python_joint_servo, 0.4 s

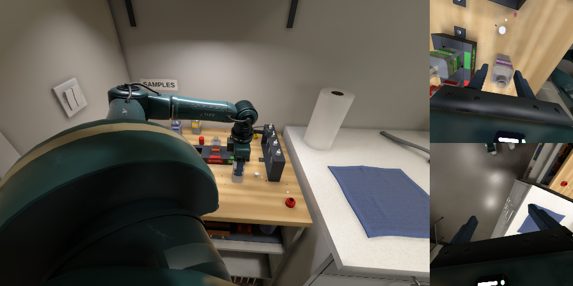R joints 123 33 -95 101 -60 98 -111, 401 -111 1240, 0 0 -100, 0 100 0, 110. L joints 42 81 -54 105 -100 81 -10, 381 443 949, 0 1 -100, -54 -84 -1, 56. Torso joints 475. Base. Head 60 38. Camera 73 75 1416, 40 68 -61, 87 -50 0
right.servo_j([2.149, 0.575, -1.655, 1.759, -1.050, 1.706, -1.940])
right.gripper.move(0.110)
left.servo_j([0.735, 1.419, -0.950, 1.829, -1.746, 1.407, -0.181])
left.gripper.move(0.056)
torso.move(0.475)
base.move(0.000, 0.000, 0.000)
head.move(1.046, 0.658)

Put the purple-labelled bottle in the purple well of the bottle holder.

left.gripper.move(0.036)
